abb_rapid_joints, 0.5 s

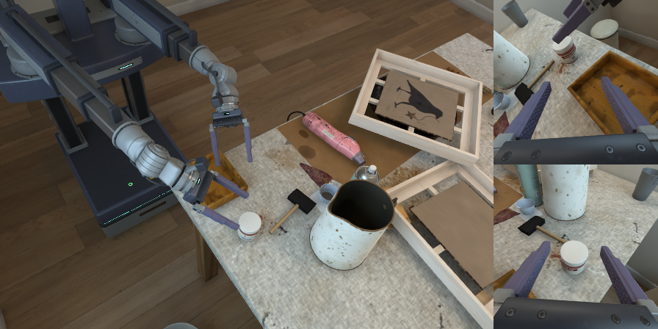R joints -10 124 111 42 -40 130, 835 78 111, 67 56 -48, 64 -77 0, 80. L joints 8 20 45 -140 44 -69, 694 158 98, 77 -34 -54, -54 -79 -29, 80. Torso joints 497. Camera 1154 -192 873, -45 39 -81, 57 82 8
T_ROB_R: MoveAbsJ [-10.4,124.5,111.1,41.8,-40.4,130.4], vmax, fine, tool0;
T_ROB_R: g_MoveTo 80.0;
T_ROB_L: MoveAbsJ [8.4,20.2,44.6,-140.2,44.3,-69.1], vmax, fine, tool0;
T_ROB_L: g_MoveTo 80.0;
Set_torso [497.1];

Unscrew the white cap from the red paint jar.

T_ROB_R: MoveAbsJ [-12.8,151.6,138.4,27.2,-48.5,142.4], vmax, fine, tool0;
T_ROB_L: MoveAbsJ [8.4,20.1,44.5,-140.1,44.3,-69.2], vmax, fine, tool0;
